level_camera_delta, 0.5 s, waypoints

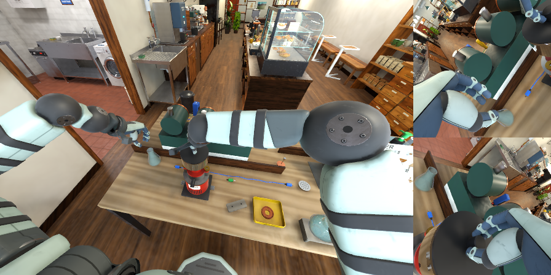R -52 439 370, 2 100 2, -26 -1 97, 16, tips 12 24 104, 20 51 105, 5 53 105, -8 36 47. L -253 404 379, 0 100 -1, -34 -1 -94, 20, tips 13 -23 104, 20 -55 105, 5 -55 105, -8 -34 55. Base. Head 10 45. Camera 1563, 0 71 71, 100 0 0

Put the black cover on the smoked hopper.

R499506500500500500485t502524491i499490496m500487494r500500500 L500500500t500500500i499500500m500499500r500500500 B500500500
